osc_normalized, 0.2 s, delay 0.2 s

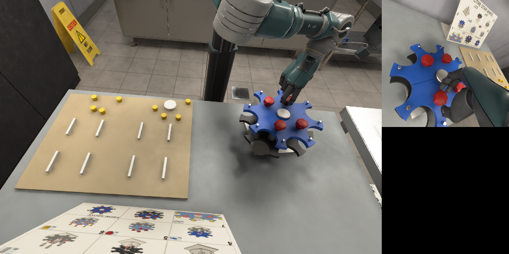R 414 76 161, -4 7 -100, 59 -80 -8, 28, tips 3 25 123, 27 67 125, 6 69 125, -10 43 56, -22 42 51. Base. Camera 808 -356 611, -58 13 -81, 17 98 4

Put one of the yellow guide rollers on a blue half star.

[-0.015, -0.076, 0.173, -0.006, -0.003, 0.182, 0.07, 0.021, 0.007, 0.001, -0.006, -0.001, 0.001, 0.006, -0.012, 0.000, 0.000, -0.001, 0.009, 0.003, -0.010, 0.005, 0.000, 0.000, 0.001]
